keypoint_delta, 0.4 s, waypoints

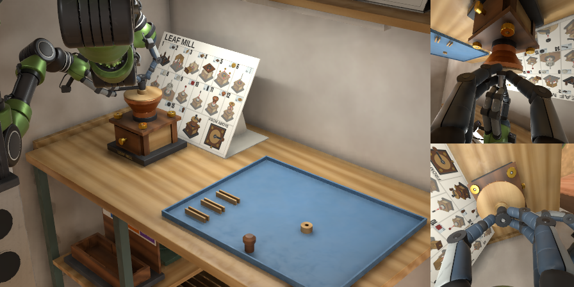R -226 647 1784, -5 100 -2, -87 -5 -50, 19, tips 0 -19 144, 12 16 145, -12 17 146. L -308 682 1778, 82 57 2, -2 0 100, 4, tips 0 13 145, 12 -8 147, -12 -10 145. Base. Camera 880, -1 44 90, 100 3 0

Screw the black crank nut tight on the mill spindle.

R500502498494499485514501523t500512496i500491497m500489497 L500501501500499495499499504t500495498i500505498m500503499 B500500500
